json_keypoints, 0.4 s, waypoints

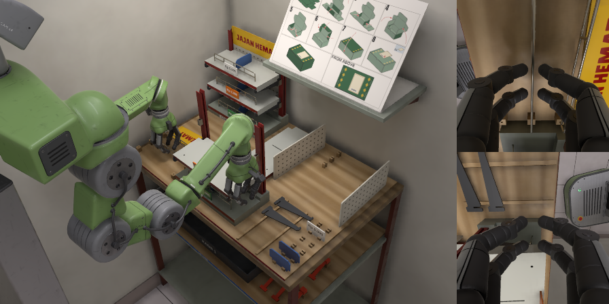R 484 -241 1010, 3 0 -100, -98 21 -3, 12, tips 19 -14 146, 18 14 146, -18 14 146, -18 -14 147. L 627 204 908, 2 0 -100, 98 -21 2, 12, tips 19 14 147, 18 -14 147, -18 -14 146, -18 15 147. Base. Camera -357 -872 2062, 60 48 -64, 58 -81 -6
{"right": {"points": [480.5, -241.0, 1130.2, 499.8, -243.9, 1010.7, 468.4, -237.3, 1009.8], "thumb": [18.6, -13.7, 146.1], "index": [18.4, 14.5, 146.2], "middle": [-18.4, 14.1, 146.5], "ring": [-18.4, -14.1, 146.8]}, "left": {"points": [624.6, 204.6, 1027.9, 642.5, 200.8, 908.2, 611.3, 207.6, 907.6], "thumb": [18.7, 13.9, 146.6], "index": [18.4, -14.1, 146.7], "middle": [-18.4, -13.9, 146.4], "ring": [-18.4, 14.6, 147.0]}, "base": [0.0, 0.0, 0.000]}

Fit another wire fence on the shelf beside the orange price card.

{"right": {"points": [462.7, -388.9, 1076.3, 479.8, -392.5, 956.5, 448.1, -385.9, 956.1], "index": [18.4, 14.8, 146.1], "middle": [-18.4, 14.4, 146.5]}, "left": {"points": [624.8, 204.4, 1028.2, 642.7, 200.6, 908.5, 611.5, 207.4, 907.9], "thumb": [18.8, 14.7, 146.6], "index": [18.4, -14.0, 146.8], "middle": [-18.4, -14.0, 147.2], "ring": [-18.4, 14.5, 147.0]}, "base": [0.1, 0.0, 0.000]}
